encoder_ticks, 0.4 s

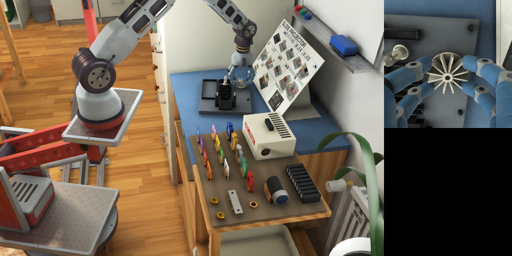R joints -39 47 88 1 44 28, 775 406 60, 1 3 -100, 98 18 1, 35, tips 18 -26 146, 18 25 146, -18 25 146, -18 -26 146. Torso joints 412. Base. Camera 821 -1081 924, -14 78 -61, 99 17 -1
1604,2588,3044,2065,2545,2364,35,18,-26,146,18,25,146,-18,25,146,-18,-26,146,412,0,0,2048

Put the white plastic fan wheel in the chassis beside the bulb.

1604,2598,3045,2065,2534,2363,20,18,-17,143,18,13,143,-18,13,143,-18,-13,142,412,0,0,2048
